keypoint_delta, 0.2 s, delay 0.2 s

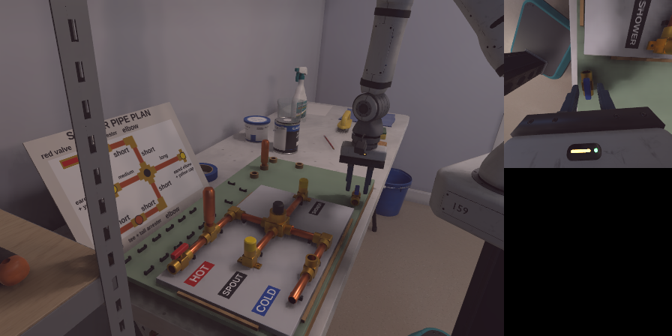R 298 425 849, 0 100 0, -94 0 33, 34. Base. Camera 509, 1 40 91, 100 -3 0

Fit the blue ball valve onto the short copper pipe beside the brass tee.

R501523500499500500499500499
